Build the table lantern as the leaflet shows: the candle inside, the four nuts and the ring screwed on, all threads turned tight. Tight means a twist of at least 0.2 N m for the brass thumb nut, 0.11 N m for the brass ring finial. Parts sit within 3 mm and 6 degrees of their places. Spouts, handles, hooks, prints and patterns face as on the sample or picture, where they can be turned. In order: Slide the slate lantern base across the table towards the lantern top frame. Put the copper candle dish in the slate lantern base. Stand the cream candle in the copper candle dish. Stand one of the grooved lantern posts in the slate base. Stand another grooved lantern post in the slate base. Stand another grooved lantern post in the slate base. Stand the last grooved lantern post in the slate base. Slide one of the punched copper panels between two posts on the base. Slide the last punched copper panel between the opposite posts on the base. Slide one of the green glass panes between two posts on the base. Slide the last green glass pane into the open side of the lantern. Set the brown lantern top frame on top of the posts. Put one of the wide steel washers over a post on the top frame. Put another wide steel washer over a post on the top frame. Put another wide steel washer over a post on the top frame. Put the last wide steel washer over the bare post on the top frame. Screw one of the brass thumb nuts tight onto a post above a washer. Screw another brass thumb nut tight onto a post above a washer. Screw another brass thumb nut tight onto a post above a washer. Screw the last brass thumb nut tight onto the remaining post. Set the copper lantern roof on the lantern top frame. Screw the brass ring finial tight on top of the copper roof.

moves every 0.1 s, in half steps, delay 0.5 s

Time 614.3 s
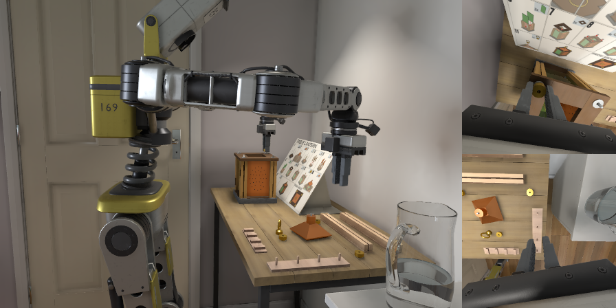C508 R575550456500600500542500409016e524495405 L546553632500600500502500400024e477495611

L499502503500608500500
L501502502500608500500
L501502502500608500500
L501502502500608500500
L501502502500608500500
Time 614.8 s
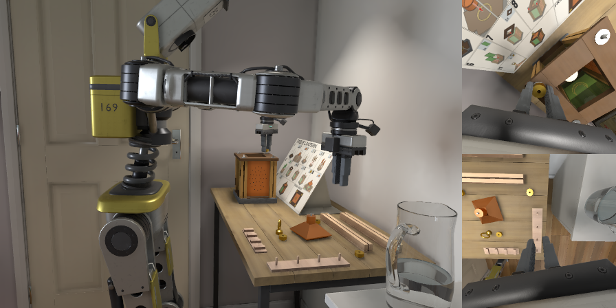C508 R575550456500600500542500409016e524495405 L546553632500600500414500448024e477495611

L501502502500602500500
L501502502500564500500
hold
hold
hold
